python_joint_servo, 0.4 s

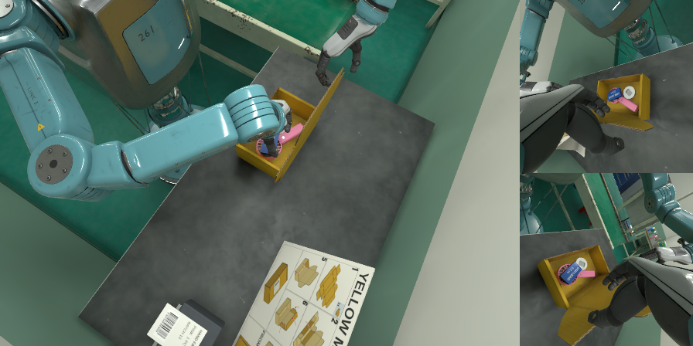R joints 93 34 -76 86 101 -72 -60, 549 -101 1032, 31 -5 -95, -24 96 -13, 56, tips 15 11 124, 21 82 126, 4 82 125. L joints 85 17 -48 58 85 -104 -98, 589 134 1039, 34 -1 -94, 62 75 22, 55, tips 15 -12 124, 21 -82 125, 4 -82 125. Torso joints 295. Base. Camera 635 -367 1581, -14 30 -94, 86 51 4
right.servo_j([1.631, 0.585, -1.320, 1.504, 1.756, -1.259, -1.042])
right.gripper.move(0.056)
right.move_thumb(0.015, 0.011, 0.124)
right.move_index(0.021, 0.082, 0.126)
right.move_middle(0.004, 0.082, 0.125)
left.servo_j([1.490, 0.301, -0.835, 1.017, 1.480, -1.814, -1.707])
left.gripper.move(0.055)
left.move_thumb(0.015, -0.012, 0.124)
left.move_index(0.021, -0.082, 0.125)
left.move_middle(0.004, -0.082, 0.125)
torso.move(0.295)
base.move(0.000, 0.000, 0.000)

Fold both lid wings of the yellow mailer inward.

right.servo_j([1.692, 0.433, -1.332, 1.121, 1.880, -1.513, -1.610])
right.move_thumb(0.015, 0.012, 0.124)
left.servo_j([1.492, 0.301, -0.834, 1.017, 1.481, -1.815, -1.706])
left.move_thumb(0.015, -0.011, 0.124)
left.move_middle(0.004, -0.081, 0.125)
